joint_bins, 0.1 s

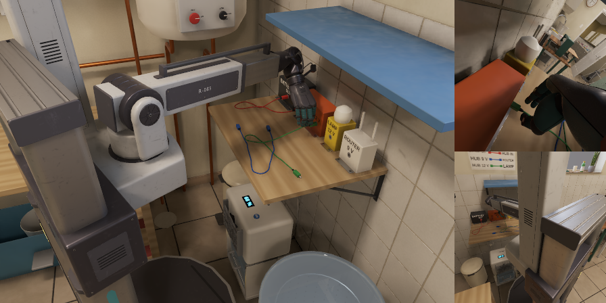R joints -3 85 148 -36 -97 117, 664 -85 66, 9 -4 -99, -39 -92 0, 21, tips 15 29 122, 21 65 123, 4 66 123, -13 66 119, -27 67 108. Torso joints 699. Base. Camera -253 -761 722, 51 64 -58, 77 -63 -2

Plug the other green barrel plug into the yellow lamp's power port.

126 129 117 128 126 129 58 128 128 128 128 128 128 128 128 128 128 128 128 128 128 128 128 128 128 128
